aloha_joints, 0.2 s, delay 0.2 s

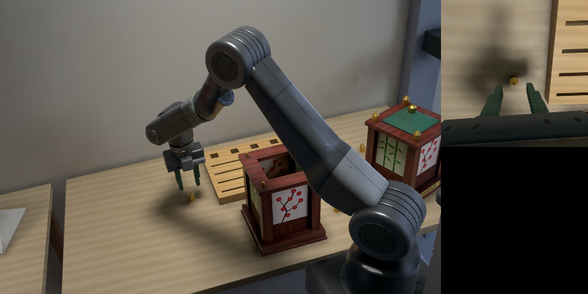R joints -36 55 70 0 55 37, 575 299 67, 0 -1 -100, 0 -100 1, 40. Torso joints 450. Camera -479 452 899, 80 -20 -56, -31 -95 -10
[-0.637, 0.959, 1.221, -0.006, 0.964, 0.644, 0.37, 0.450]

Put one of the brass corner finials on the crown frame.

[-0.637, 0.983, 1.225, -0.004, 0.930, 0.644, 0.37, 0.450]
